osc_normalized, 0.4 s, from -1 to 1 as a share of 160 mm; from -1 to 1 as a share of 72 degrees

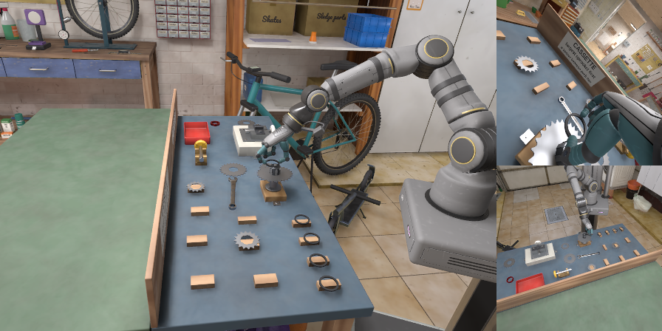R 551 17 918, 0 0 -100, 87 50 0, 23, tips 13 15 91, 13 63 92, 6 38 53. Base. Camera 401 853 1377, 22 -85 -48, -96 -28 6

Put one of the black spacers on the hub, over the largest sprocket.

[-0.003, -0.059, -0.065, 0.001, -0.002, 0.001, 0.81, 0.000, 0.000, 0.000, 0.000, 0.000, 0.000, 0.000, 0.000, 0.000, 0.000, 0.000, 0.000]
